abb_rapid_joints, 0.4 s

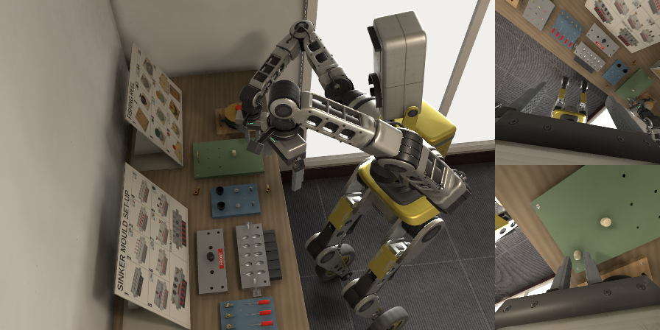R joints 62 106 -81 126 -94 72 151, 257 -432 873, 0 0 -100, 77 -64 0, 24. L joints 143 -5 -125 35 -30 115 -144, 446 40 1303, 0 0 -100, 0 -100 0, 110. Torso joints 388. Base. Camera 861 649 2166, -31 -58 -76, -86 50 -3
T_ROB_R: MoveAbsJ [62.3,105.9,-80.6,126.1,-94.3,71.8,151.0], vmax, fine, tool0;
T_ROB_R: g_MoveTo 23.9;
T_ROB_L: MoveAbsJ [143.3,-4.8,-125.4,34.5,-29.8,115.4,-144.0], vmax, fine, tool0;
T_ROB_L: g_MoveTo 110.0;
Set_torso [388.4];
Set_base [0.0,0.0,0.0];

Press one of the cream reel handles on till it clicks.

T_ROB_R: MoveAbsJ [61.7,105.4,-81.5,125.7,-95.2,70.4,151.3], vmax, fine, tool0;
T_ROB_L: MoveAbsJ [143.3,-4.9,-125.4,34.5,-29.8,115.4,-144.0], vmax, fine, tool0;
